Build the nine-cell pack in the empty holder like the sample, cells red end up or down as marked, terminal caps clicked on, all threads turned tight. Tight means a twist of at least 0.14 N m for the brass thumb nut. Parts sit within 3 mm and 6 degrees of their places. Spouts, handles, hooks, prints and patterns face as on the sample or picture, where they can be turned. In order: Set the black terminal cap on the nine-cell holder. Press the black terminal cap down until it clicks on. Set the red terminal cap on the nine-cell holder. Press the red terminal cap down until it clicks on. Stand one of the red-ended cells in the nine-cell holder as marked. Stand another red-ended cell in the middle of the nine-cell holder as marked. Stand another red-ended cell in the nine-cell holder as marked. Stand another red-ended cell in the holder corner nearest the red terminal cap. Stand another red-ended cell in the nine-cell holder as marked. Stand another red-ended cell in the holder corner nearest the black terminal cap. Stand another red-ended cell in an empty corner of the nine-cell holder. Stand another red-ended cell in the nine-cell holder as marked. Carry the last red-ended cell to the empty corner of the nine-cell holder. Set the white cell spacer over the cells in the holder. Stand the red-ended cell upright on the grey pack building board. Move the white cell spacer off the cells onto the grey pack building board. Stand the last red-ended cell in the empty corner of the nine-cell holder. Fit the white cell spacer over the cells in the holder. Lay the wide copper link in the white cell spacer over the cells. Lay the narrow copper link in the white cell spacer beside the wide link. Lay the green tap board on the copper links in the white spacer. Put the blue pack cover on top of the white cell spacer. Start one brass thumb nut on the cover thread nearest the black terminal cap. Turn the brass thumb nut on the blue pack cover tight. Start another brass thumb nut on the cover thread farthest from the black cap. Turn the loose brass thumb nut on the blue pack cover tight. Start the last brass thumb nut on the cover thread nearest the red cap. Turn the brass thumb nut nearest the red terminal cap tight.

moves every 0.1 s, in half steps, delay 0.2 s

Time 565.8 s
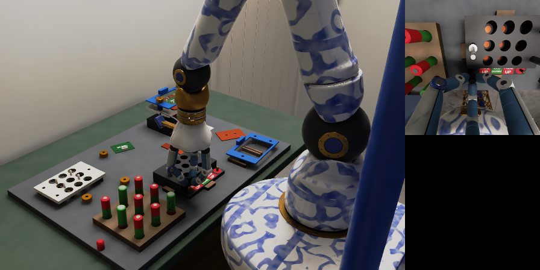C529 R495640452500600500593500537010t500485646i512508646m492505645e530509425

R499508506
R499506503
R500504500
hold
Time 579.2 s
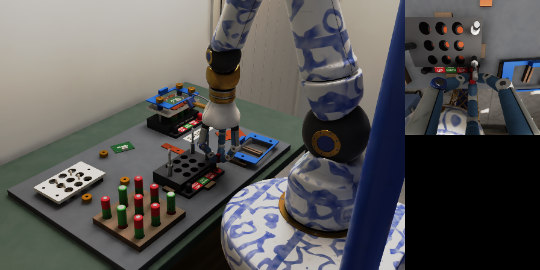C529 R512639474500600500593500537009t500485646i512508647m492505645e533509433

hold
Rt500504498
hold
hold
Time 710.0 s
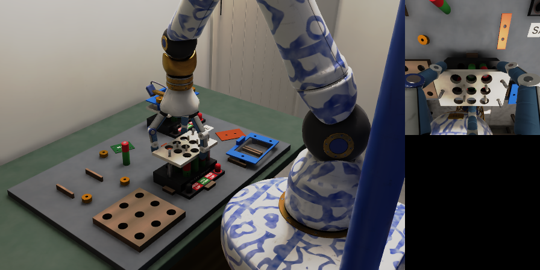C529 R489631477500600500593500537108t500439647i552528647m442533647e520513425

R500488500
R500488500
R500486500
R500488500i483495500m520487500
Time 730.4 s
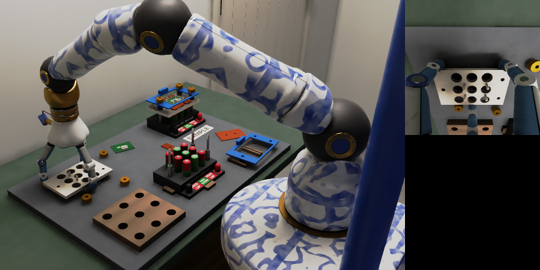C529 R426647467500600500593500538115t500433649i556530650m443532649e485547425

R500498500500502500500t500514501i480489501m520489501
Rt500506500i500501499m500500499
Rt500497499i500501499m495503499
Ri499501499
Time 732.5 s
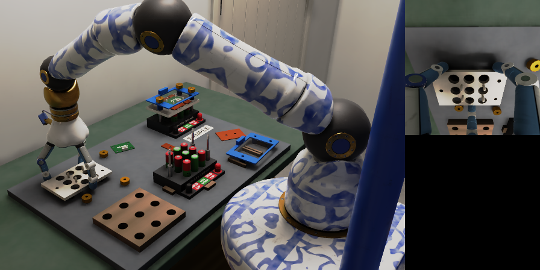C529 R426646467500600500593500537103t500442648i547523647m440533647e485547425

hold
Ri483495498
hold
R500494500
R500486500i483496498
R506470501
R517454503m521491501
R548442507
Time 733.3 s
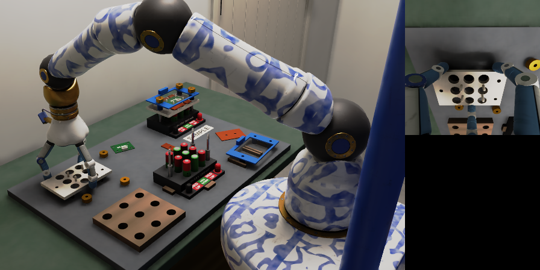C529 R426644467500600500593500537103t500442648i546523647m440532647e486545425

R580438512
R602442517
R615452518
R619456521i483497498
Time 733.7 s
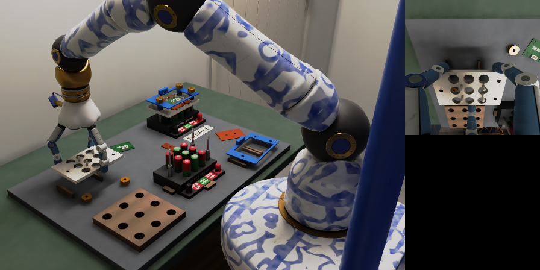C529 R438632469500600500593500537103t500442648i546523647m440532647e497530423

R619456521
R621456521
R619460521
R615472518
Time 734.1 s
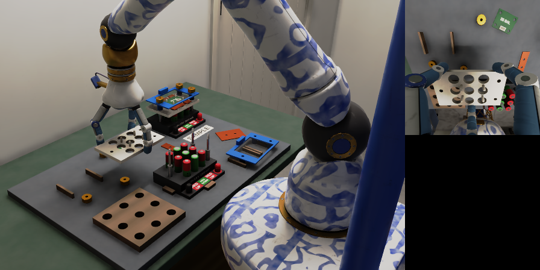C529 R464623474499600500593501537103t500442648i546523647m440532647e514516423

R602490517
R565508512
R528522506
R508522502
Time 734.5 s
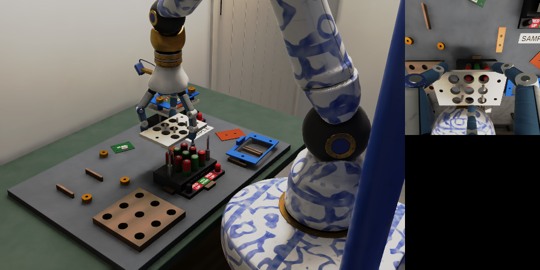C529 R485618477499600500593501537103t500442648i546523647m440532647e526510423

R504514502
R503506501i483498498
hold
R500500500
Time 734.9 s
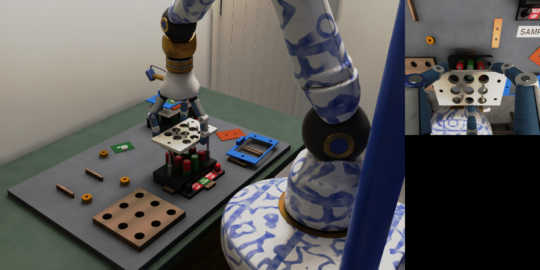C529 R489622478500600500593500537103t500442648i546523647m440532647e525510424

hold
Ri484494498
hold
R500500500
R501504502i484496498m520491501
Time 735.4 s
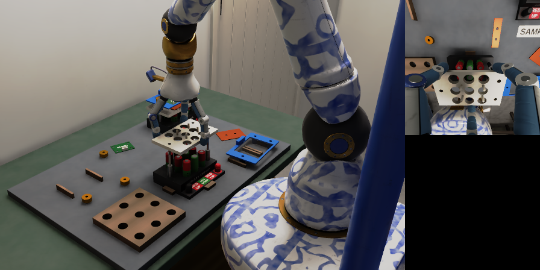C529 R489623478500600500593500537102t500442648i546523647m440532647e525510424

R499508503
R498508501m520491502
R500506500
R500506500
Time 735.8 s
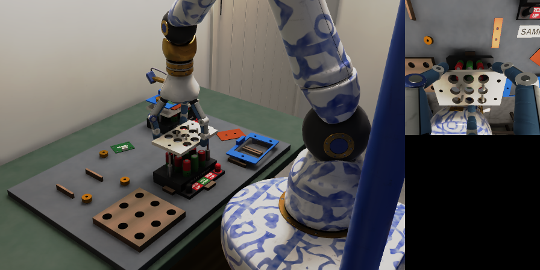C529 R489624478501600500593499537102t500442648i546522647m440532647e524511425

R501508502i483497499m520490502
R501510502
R500510500
R500510500
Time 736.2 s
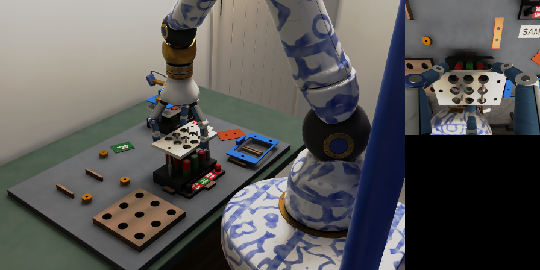C529 R489626478500600500593499537102t500442648i546522647m439532647e523511425

R500512500
R500512500i484497498
R502510499
R501512497
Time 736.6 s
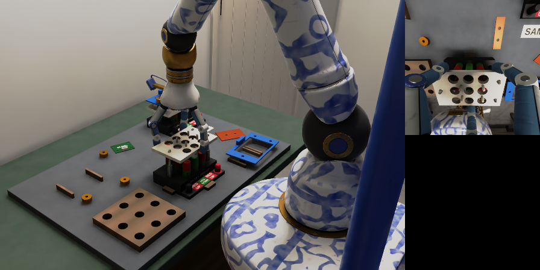C529 R489628478501600500593499537102t500442648i546522647m439532647e522512426

R498496501i485498499m522491502
hold
hold
Ri484498499
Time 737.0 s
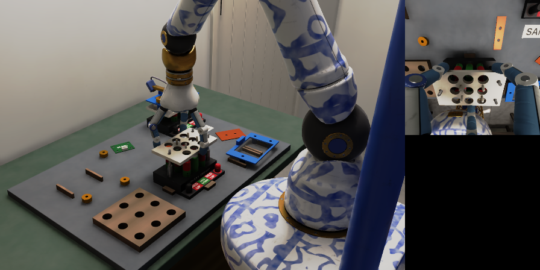C529 R489628478500600500593499537102t500443648i546522647m439532647e521512426

hold
hold
R501496497
R501494497
R500494500
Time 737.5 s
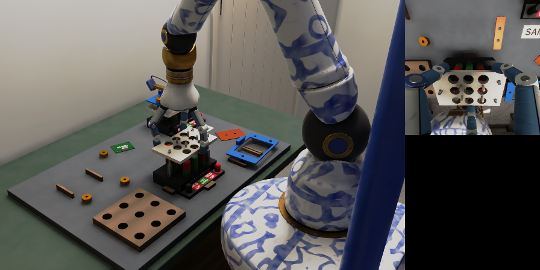C529 R489628478500600500593500537102t500443648i546522647m439532647e522512426

Ri483499498
R500498500
hold
Rm522492501
hold
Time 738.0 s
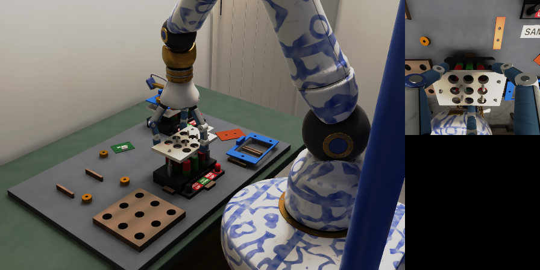C529 R489627478500600500593500537102t500443648i545522647m439532647e522512426

hold
R500504500498500501500
R501508502
R501510502
R502510499
R502510499m522491502
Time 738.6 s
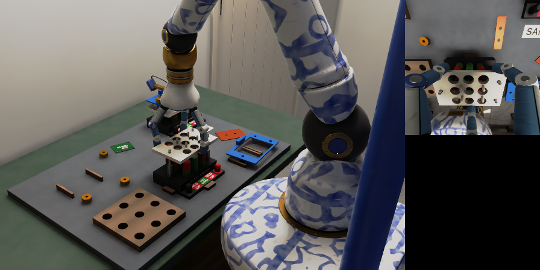C529 R489629478500600499593500537101t500443648i545523647m439533647e521512426

R501512502
R500512500
R500510500i483499498
R500508500
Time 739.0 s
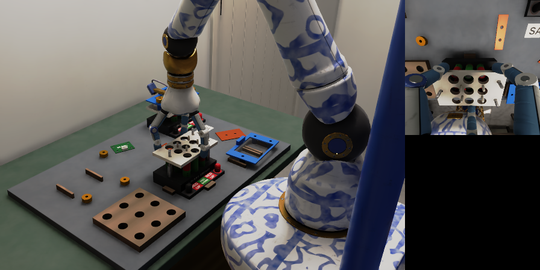C529 R489631478500600499593500537101t500443648i545523647m439533647e520513427

R500510500
R500512500
R500510500
R500508500m522492502
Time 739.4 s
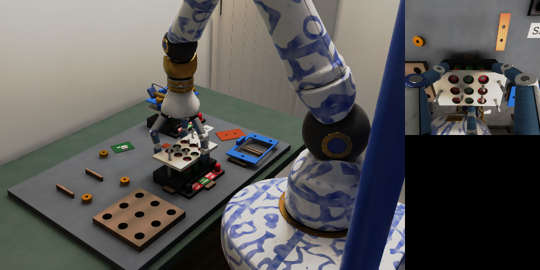C529 R489634478500600499593500537102t500444648i545523647m439533647e519514428

hold
Ri483499498
hold
hold
R500502500t500503500i489498499m516494502
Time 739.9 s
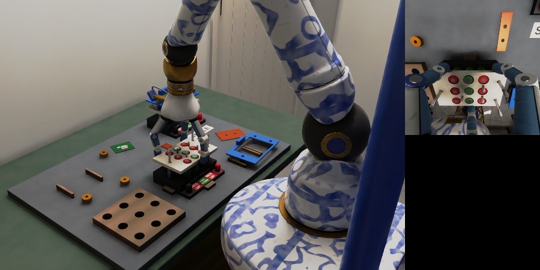C529 R489635478500600499593500537102t500444647i545523647m439533647e517515429

Rt500501500i497500500m504498501
R500500500t500499500i501500500m499500500
Rt500499500i501501500m499501500
Rt500498500i501501500m499501500
Rt500497500i502502500m499501500
Rt500491500i507506500m495504500
Rt500487499i517513499m493506500
hold
Ri509507499m499502500
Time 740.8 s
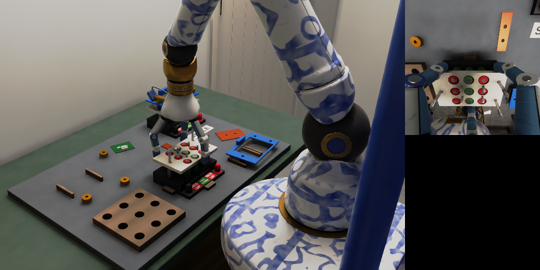C529 R489635478500600499593500537114t500437648i551526647m433536646e517515429

Ri502502500m502500500
Rm504499500
Rm504498500
R500498500m504498500
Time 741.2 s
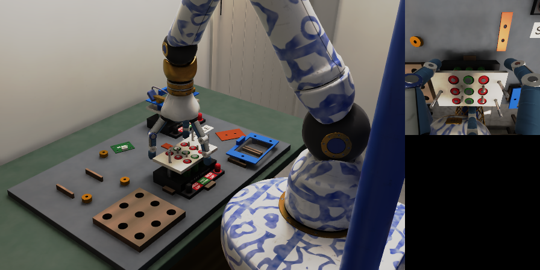C529 R489635478500600499593500537132t500428647i563536646m431539646e517515429

R500496500m504498500
R500486500m503498500
R500476500
R500466500
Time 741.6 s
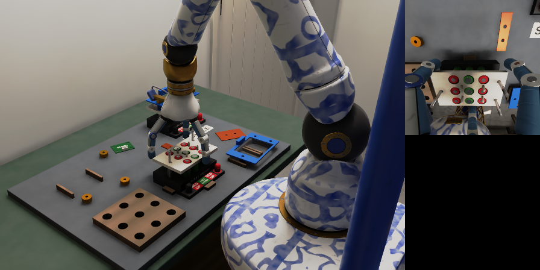C529 R489635478500600499593500537129t500428646i562535646m436537647e518515428

R500464500
R501472502
R500482500
R500490500
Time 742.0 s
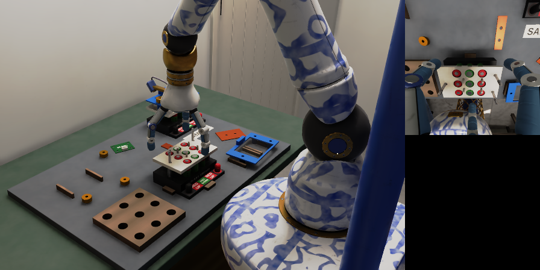C529 R489628478500600500593500537127t500428646i562535646m437536647e522512426

R500494500
R500496500
hold
hold
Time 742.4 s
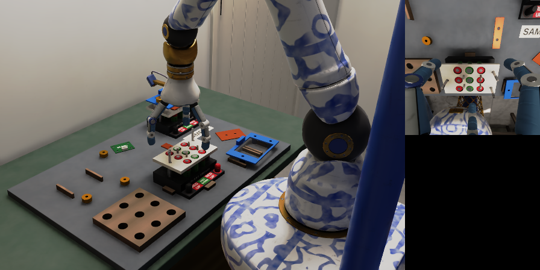C529 R489626478500600500593500537127t500428646i562535646m437536647e523511426

R501498502i499500500
R507486507500494500500t500505500i494497500m505497500
R516474521500488500500t500511500i489494500m510494500
R534474545500474500500t500511500i489494500m510494500
R551480567500460500500t500508500i489494500m510494500
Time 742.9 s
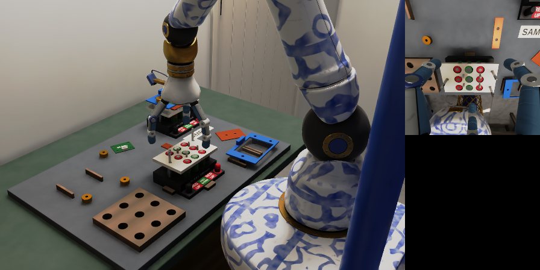C529 R490623479500600499592500540122t500431647i559534646m440535647e525510426

R562490581500452500500t500505500i489494500m510494500
R567496585500448500500t500504500i489494500m511494500
R570500588501446502500t500505500i489494499m511494500
R570504588501446502500t500508500i490494495m511494497
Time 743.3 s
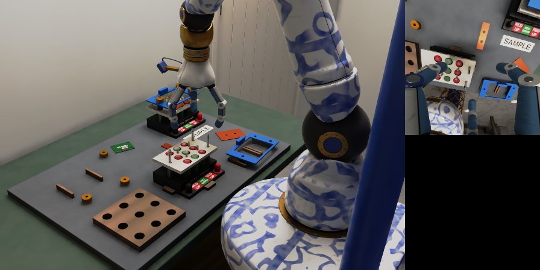C529 R500620492500600499579500562098t500441647i548528646m450528647e528511431

R570508588502446499500t500509500i491495493m510494493
R566516586502446499500t500509500i495497495m504498497
R560538578503452501500t500510497i498499497m503498495
R554560568503458501500t500509494i500500499m500500499
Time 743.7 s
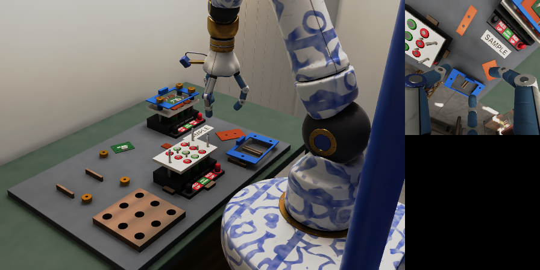C529 R517621514500600499543501590070t500450647i534520641m465520642e529516448

R538576547500470500500t500503500i495497498m506497497
R523580528500482500500t500502499i500500499m501500499
R510560512503492501500t500503498i499499500m501499500
R502534503t500509496i495497499m505497499
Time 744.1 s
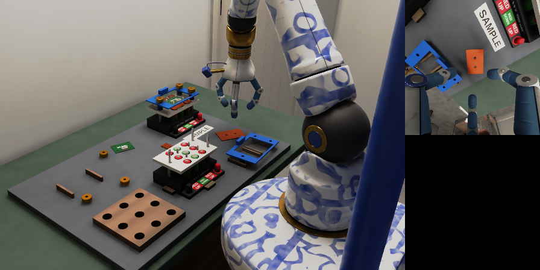C529 R526633526500600499519501598061t500459643i532519639m467519640e530523460

R500518500t500501499i502501501m499501500
R500512500t500500498
R500508500500498500500
Ri502501500m498501500
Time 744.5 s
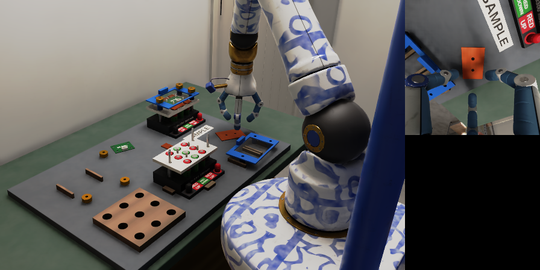C529 R528642528500600500515500599052t500464641i529517639m471517639e529527465

hold
hold
R500516500500502500500
R500530500
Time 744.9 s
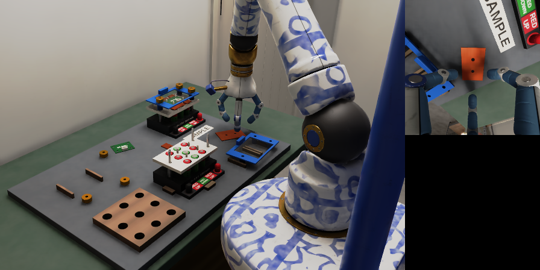C529 R528643528500600500514500599059t500462639i533519639m468519639e529528466

R500532500500502500500
R500526500
R500520500
R500516500
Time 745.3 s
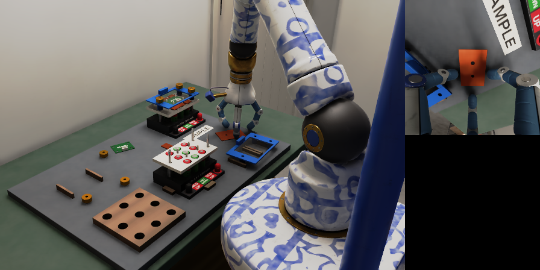C529 R528649528500600500516500599059t500462639i533519639m467519639e528530468

hold
hold
R500510500t500502499i497499497m503498497
R500512500t500505494i495497494m505497494
hold
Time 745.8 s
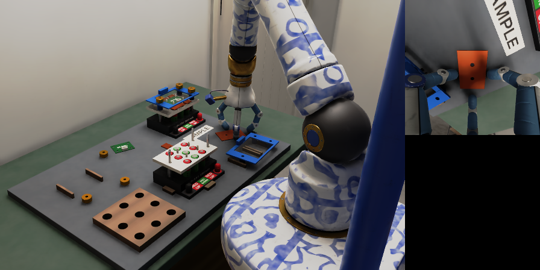C529 R528650528500600500516500599059t500462639i533519639m467519639e528531469

R501508502i498499498m504498496
Rt500502500m500499500
R500502500t500501504i496498499m502499500
Rt500502503i495496498m504498499
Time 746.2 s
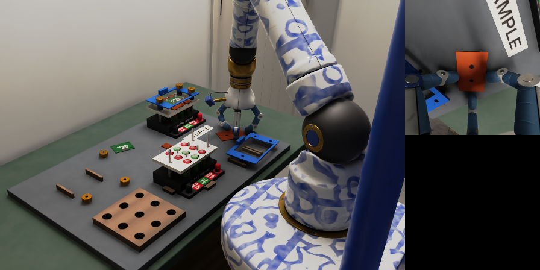C529 R528652528500600499516501599050t500465634i529517634m473516633e528532470

Rt500503503
Rt500506498i493494496m505497497
R500502500
R501498502
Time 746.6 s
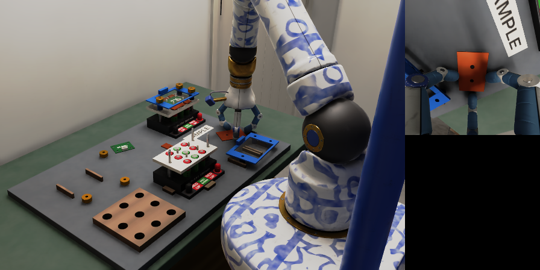C529 R528651528500600499516501599048t500465636i528518634m476514632e528532470

R501490502
R498480501i496492497
R498466497502496499500
R493454490502488499500
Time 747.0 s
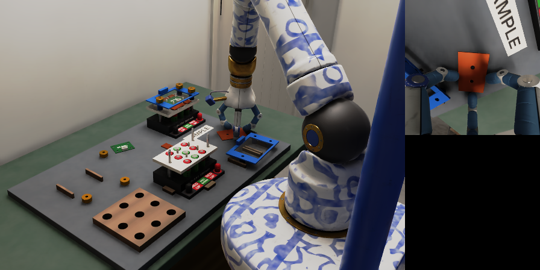C529 R528651528500600499516501599046t500465636i527519633m478512630e528531469

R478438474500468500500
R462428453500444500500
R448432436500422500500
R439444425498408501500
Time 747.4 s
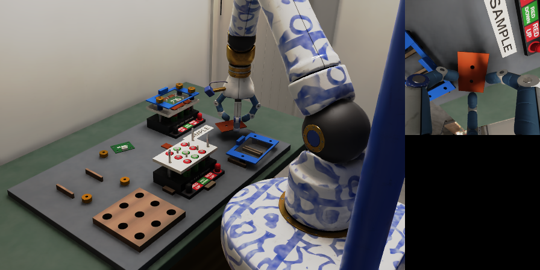C529 R526641525500600500503500600046t500464636i527518633m478512630e529525463

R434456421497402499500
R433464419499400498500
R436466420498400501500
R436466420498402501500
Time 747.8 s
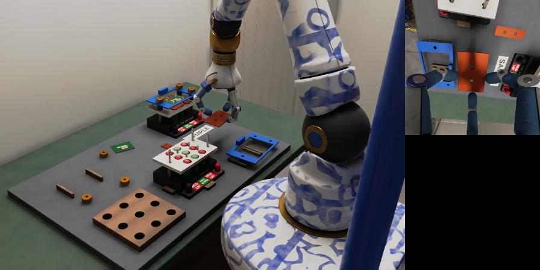C529 R511627507500600501434500575046t500464636i527518633m479512630e534513446

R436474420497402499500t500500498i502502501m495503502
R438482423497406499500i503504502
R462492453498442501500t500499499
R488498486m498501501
